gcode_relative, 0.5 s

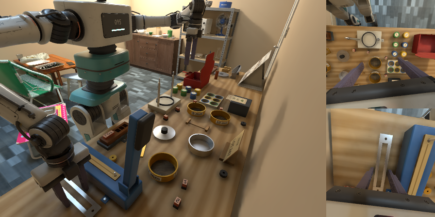R 318 -522 12, 0 0 -100, 18 98 0, 53. L 458 224 293, 0 0 -100, 0 100 0, 128. Base. Camera 662 -696 524, -30 80 -52, 92 38 5

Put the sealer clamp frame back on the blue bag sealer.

T1 G91 G1 X0.2 Y-0.2 Z12.5 A0.0 B0.0 C0.0 S35.0
